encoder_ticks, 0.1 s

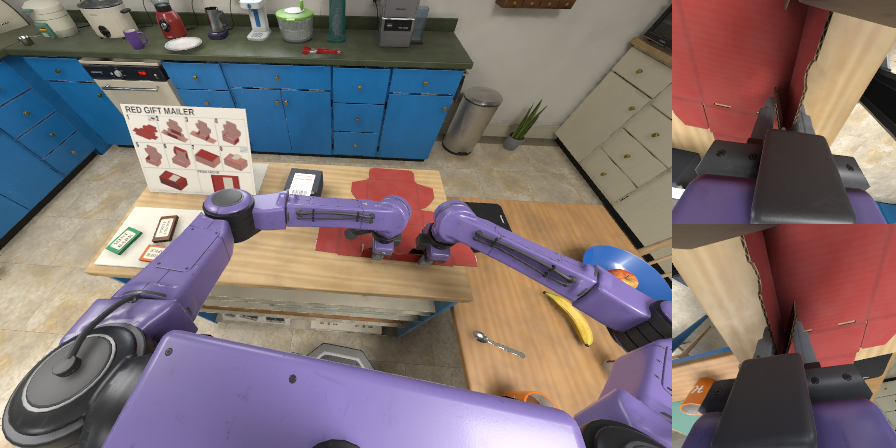R joints 65 55 98 114 -81 -99 -4, 456 -194 43, 7 1 -100, 100 6 7, 27. L joints 74 10 88 89 -78 -102 27, 449 -56 42, 8 0 -100, -99 -7 -8, 28. Torso joints 829. Base. Head 10 56. Camera 120 12 653, 55 10 -83, 17 -98 0
2792,2670,3167,3345,1129,919,2006,27,2893,2160,3050,3064,1159,884,2351,28,829,0,0,2048,2162,2684

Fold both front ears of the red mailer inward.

2804,2646,3168,3303,1139,918,1981,52,2897,2151,3055,3023,1164,890,2316,57,829,0,0,2048,2162,2684
